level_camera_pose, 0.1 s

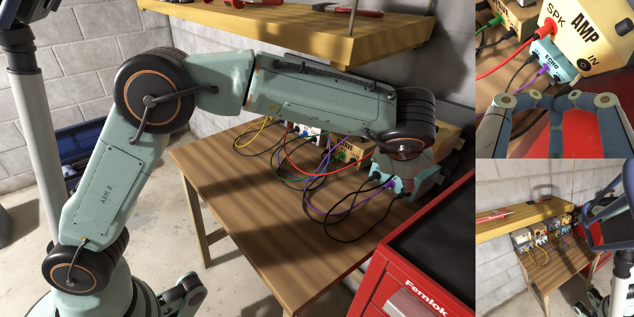R 344 389 450, 45 77 46, 77 -7 -64, 1, tips 0 -8 134, 7 4 129, -7 7 134. Base. Camera 535, -3 60 80, 100 6 0
R586597362545577546577493436001t500500500i500500500m500500500 B500500500

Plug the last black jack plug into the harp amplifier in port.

R586597363542578546578494438000t500506496i499499499m509493493
